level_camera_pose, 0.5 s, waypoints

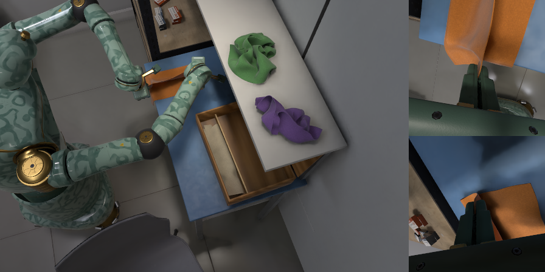R -23 1095 744, -1 80 60, -1 60 -80, 2. L -222 1092 672, 10 91 40, 28 36 -89, 2. Base. Camera 1144, 0 92 40, 100 0 0
R494774436499580560499560420002 L445773418510591540528536411002 B500500500

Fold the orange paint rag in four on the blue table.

R496778432498583556502556417001 L446778413508588547527544414000
